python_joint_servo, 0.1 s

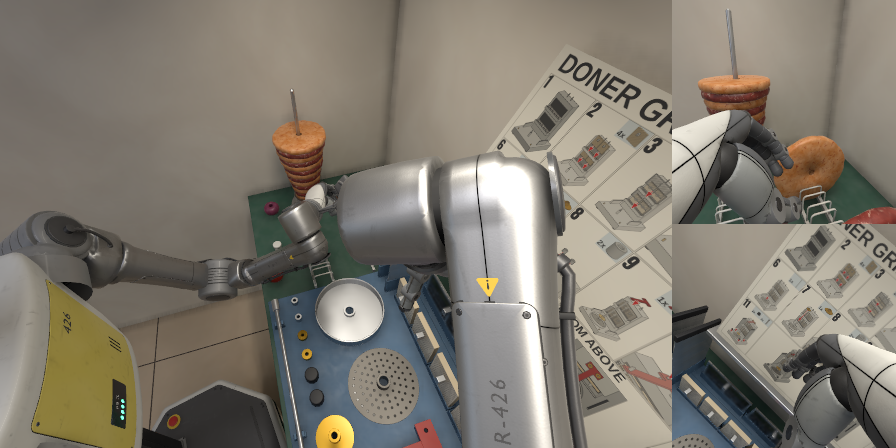R joints 89 59 -43 95 -107 100 -130, 620 -171 511, 0 0 -100, 100 0 0, 104, tips 9 -10 133, 25 112 135, 7 113 135, -11 113 131. L joints 30 8 -18 104 -39 -100 97, 689 267 233, 63 5 -78, -17 -97 -20, 33, tips 15 -27 134, 25 -75 135, 7 -75 136, -12 -76 132. Torso joints 689. Base. Camera 400 -318 899, 28 60 -75, 88 -46 -4
right.servo_j([1.553, 1.038, -0.744, 1.663, -1.862, 1.753, -2.275])
right.gripper.move(0.104)
right.move_thumb(0.009, -0.010, 0.133)
right.move_index(0.025, 0.112, 0.135)
right.move_middle(0.007, 0.113, 0.135)
right.move_ring(-0.011, 0.113, 0.131)
left.servo_j([0.528, 0.133, -0.306, 1.808, -0.675, -1.751, 1.690])
left.gripper.move(0.033)
left.move_thumb(0.015, -0.027, 0.134)
left.move_index(0.025, -0.075, 0.135)
left.move_middle(0.007, -0.075, 0.136)
left.move_ring(-0.012, -0.076, 0.132)
torso.move(0.689)
base.move(0.000, 0.000, 0.000)

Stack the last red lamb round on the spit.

right.move_ring(-0.011, 0.114, 0.131)
left.servo_j([0.544, 0.068, -0.261, 1.765, -0.596, -1.729, 1.746])
left.gripper.move(0.032)
left.move_index(0.024, -0.075, 0.135)
left.move_ring(-0.012, -0.075, 0.132)
